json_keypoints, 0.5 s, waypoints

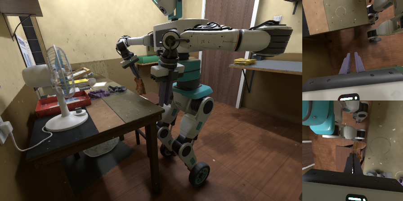R 223 -249 880, -39 3 -92, 92 -8 -39, 3. L 371 276 883, 1 -20 -98, -100 2 -2, 16. Base. Camera 714 744 1134, -47 -79 -38, -84 53 -6
{"right": {"points": [270.2, -253.4, 990.8, 212.4, -248.6, 885.1, 233.8, -250.4, 875.9]}, "left": {"points": [369.4, 300.2, 1000.5, 352.9, 276.8, 882.6, 389.4, 275.9, 883.3]}, "base": [0.0, 0.0, 0.000]}

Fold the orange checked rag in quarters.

{"right": {"points": [269.7, -273.4, 928.9, 209.3, -259.7, 825.4, 229.9, -265.1, 815.3]}, "left": {"points": [369.5, 300.3, 1000.4, 352.9, 276.9, 882.5, 389.4, 276.1, 883.2]}, "base": [-0.2, 0.0, 0.000]}
